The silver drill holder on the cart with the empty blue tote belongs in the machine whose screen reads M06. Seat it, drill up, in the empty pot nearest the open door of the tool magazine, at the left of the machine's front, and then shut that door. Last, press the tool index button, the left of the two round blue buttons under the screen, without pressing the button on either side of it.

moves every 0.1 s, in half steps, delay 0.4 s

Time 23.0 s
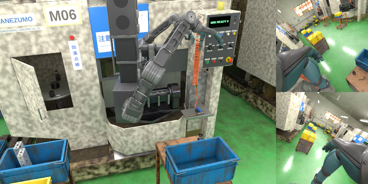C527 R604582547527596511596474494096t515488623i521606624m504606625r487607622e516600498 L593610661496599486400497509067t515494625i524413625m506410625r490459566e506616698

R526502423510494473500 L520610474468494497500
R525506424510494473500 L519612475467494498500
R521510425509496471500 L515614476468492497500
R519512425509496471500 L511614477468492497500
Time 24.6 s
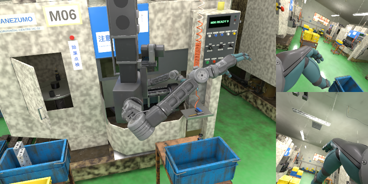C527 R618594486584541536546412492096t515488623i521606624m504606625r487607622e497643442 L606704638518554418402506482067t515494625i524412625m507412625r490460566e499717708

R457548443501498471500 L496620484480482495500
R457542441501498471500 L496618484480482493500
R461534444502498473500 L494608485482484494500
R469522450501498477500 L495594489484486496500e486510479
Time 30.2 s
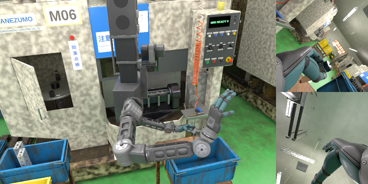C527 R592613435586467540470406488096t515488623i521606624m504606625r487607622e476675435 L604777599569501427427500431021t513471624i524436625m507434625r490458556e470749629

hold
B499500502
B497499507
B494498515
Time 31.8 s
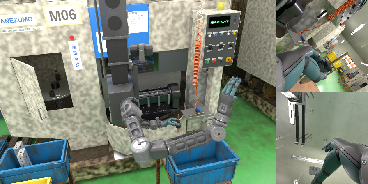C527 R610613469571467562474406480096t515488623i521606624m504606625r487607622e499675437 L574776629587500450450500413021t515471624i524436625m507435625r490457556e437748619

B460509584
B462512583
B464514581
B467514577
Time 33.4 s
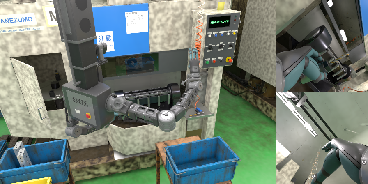C527 R587613599505467594497406467096t515488623i521606624m504606625r487607622e534675496 L448776684596500528528500404021t515471624i524436625m507435625r490457556e360748578

hold
hold
L479490503500498500500
L454482505498494501500
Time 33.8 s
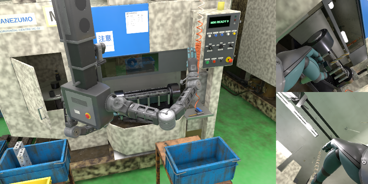C527 R586613602503467594497406467096t515488623i521606624m504606625r487607622e534675498 L445776684596500530530500404021t515471624i524436625m507435625r490457556e359748577

L430474507497492503500
L417468510497490503500
L405462512498488504500
L395460513498486504500
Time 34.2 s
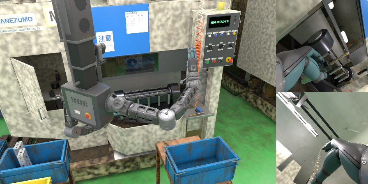C527 R586613602503467594497406467096t515488623i521606624m504606625r487607622e534675498 L444775684595500530530500405021t515471624i524436625m507435625r490457556e358748576

L393460513497486503500
L393460513497486503500
L394460514498484504500
L392460515498484504500
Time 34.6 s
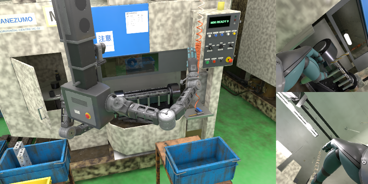C527 R586613602503467594497406467096t515488623i521606624m504606625r487607622e534675498 L427769686593503537537499407021t515471624i524436625m507435625r490457556e349744571

L394460517500484503500
L394460517500484503500
L394460517498484501500t507471489
L394460517497482503500
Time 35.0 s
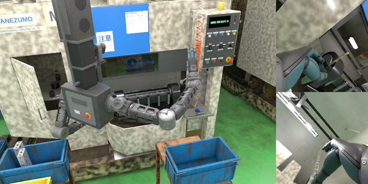C527 R586613602503467594497406467096t515488623i521606624m504606625r487607622e534675498 L404761689589506546546498411021t515471624i524436625m507435625r490457556e339739565

L392460518498482504500
L395460519501482504500
L393460520503482503500
L393462520500480503500
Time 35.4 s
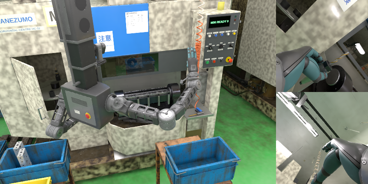C527 R586613602503467594497406467096t515488623i521606624m504606625r487607622e534675498 L381753693583508555556498417021t515471624i524436625m507435625r490457556e331733561

L395462521500478503500e470482502
L396462523503478503500e467482507
L394462527504478502500e466484513
L394464527504476502500e466486516
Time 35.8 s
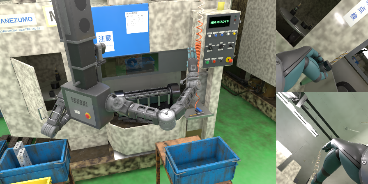C527 R586613602503467594497406467096t515488623i521606624m504606625r487607622e534675498 L358745697575511565566499425021t516471624i524436625m507435625r490457556e324728559

L396464529504476502500e472492519
L397466530504474502500t504471489
L398466534506474500500
L399470539507472502500
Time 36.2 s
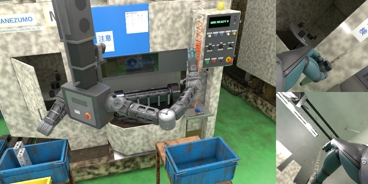C527 R586613602503467594497406467096t515488623i521606624m504606625r487607622e534675498 L336738702564512576576501435021t517471624i524436625m507435625r490457556e317724560

L401470545508470501500
L405474549508466501500
L410478555510464499500e507546570
L416482561512464498500
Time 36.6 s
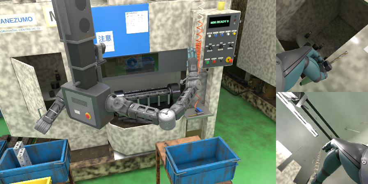C527 R586613602503467594497406467096t515488623i521606624m504606625r487607622e534675498 L314731709550510586586504450021t516471624i524436625m507435625r490457556e312723565

L426488571515462495500
L436494579515462495500
L447500589515464493500
L451504597515466493500e566548646
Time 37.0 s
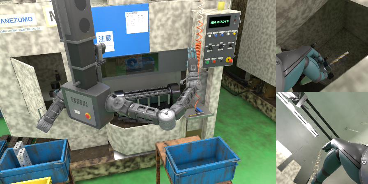C527 R586613602503467594497406467096t515488623i521606624m504606625r487607622e534675498 L292725719528504596596507471021t516471624i524436625m507435625r490457556e310729577

L452504601511470491500e563528651
L448502602505476490500
L438494597499484493500
L426488589495490497500
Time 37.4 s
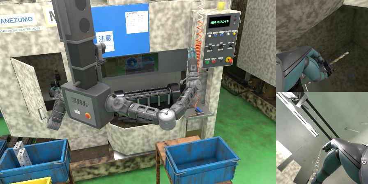C527 R586613602503467594497406467096t515488623i521606624m504606625r487607622e534675498 L277723735502493600600504498021t516471624i524436625m507435625r490457556e318742600

L417484576490496498500
L415480564487500500500
L422478551487502500500
L434480540488504502500
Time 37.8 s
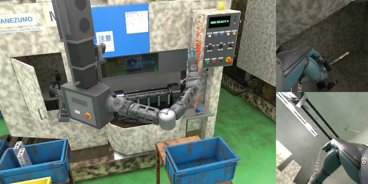C527 R586613602503467594497406467096t515488623i521606624m504606625r487607622e534675498 L264724755484488598599498516021t516471624i524436625m507435625r490457556e326743629

L452484527491504502500
L467488517494502502500
L482492510496502501500
hold
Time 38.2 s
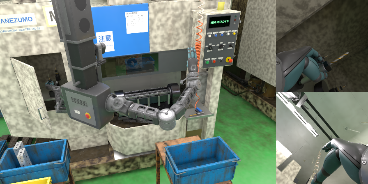C527 R586613602503467594497406467096t515488623i521606624m504606625r487607622e534675498 L247721768482495598598498518021t515471624i524436625m507435625r490457556e318731645

hold
hold
hold
hold
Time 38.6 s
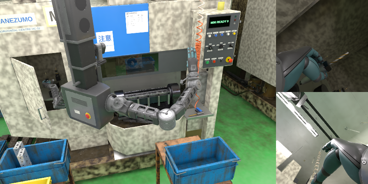C527 R586613602503467594497406467096t515488623i521606624m504606625r487607622e534675498 L239719772484499599599500516021t515471624i524436625m507435625r490457556e313723650

L500496503
hold
L498494504
hold
L500496503
hold
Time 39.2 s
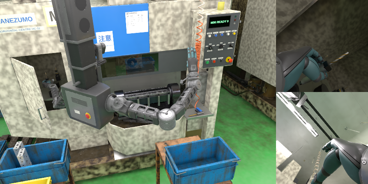C527 R586613602503467594497406467096t515488623i521606624m504606625r487607622e534675498 L239719772484500599599500516021t515471624i524436625m507435625r490457556e313723650

L503506500
L504518502
L507534502
L511544504
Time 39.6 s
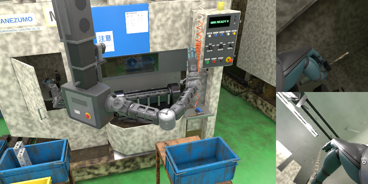C527 R586613602503467594497406467096t515488623i521606624m504606625r487607622e534675498 L239719773484500599599500516021t515471624i524436625m507435625r490457556e313723650

L510550502
L507550502
L500546500
L498538501
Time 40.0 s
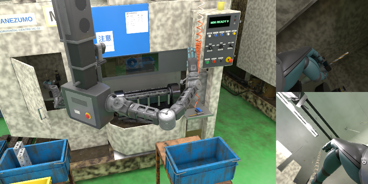C527 R586613602503467594497406467096t515488623i521606624m504606625r487607622e534675498 L240724773484500599599500516021t516471624i524436625m507435625r490457556e315724651

L497528503
L497520503
L498512501
hold
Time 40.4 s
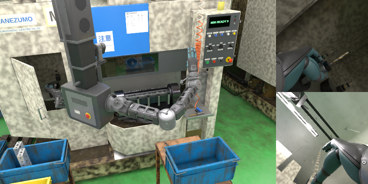C527 R586613602503467594497406467096t515488623i521606624m504606625r487607622e534675498 L242735773484500599599500516021t516471624i524436625m507435625r490457556e317724652

hold
hold
L497498503
L497502503
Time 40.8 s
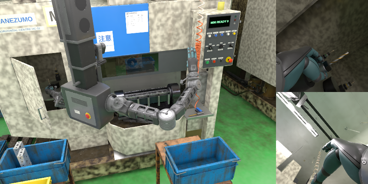C527 R586613602503467594497406467096t515488623i521606624m504606625r487607622e534675498 L242739773484500599599500516021t516471624i524436625m507435625r490457556e316723653

L497506503
L500508503
L498508501
L500512500
L500498500
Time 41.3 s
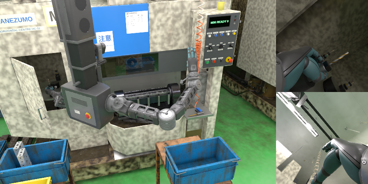C527 R586613602503467594497406467096t515488623i521606624m504606625r487607622e534675498 L242739773484500599599500516021t516471624i524436625m507435625r490457556e316722654

hold
L503498500
hold
hold
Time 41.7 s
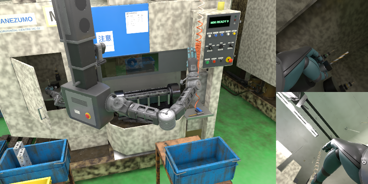C527 R586613602503467594497406467096t515488623i521606624m504606625r487607622e534674498 L241740773484500599599500516021t517471624i524435625m507435624r490457556e315721655

hold
L500500500t503475491i498513496m498512495
Lt501489497i499506498m499505498
Lt500501500i500499500m500499500
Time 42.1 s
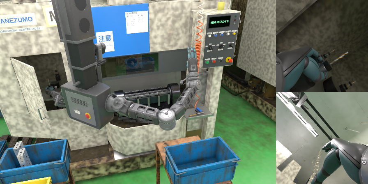C527 R586613602503467594497406467096t515488623i521606624m504606625r487607622e534675498 L241740773484500599599500516021t517471624i524435625m507435624r490457556e316722654

Lt500503500i500497500m501497500
Lt500504500i500495500m501495500
Lt500509500i500490500m500490500r500501504
Lt499507500i500492500m500493500r500501505
Li500496500r500501506
Lt499501500r500501506
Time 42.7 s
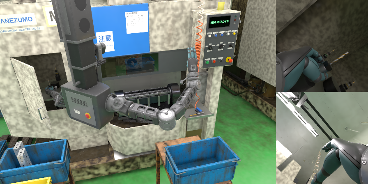C527 R586613602503467594497406467096t515488623i521606624m504606625r487607622e534675498 L242740773484500599599500516025t516474624i524434626m507434625r490457556e316722654

Lm500500501r500501505
Lr500501504
hold
hold
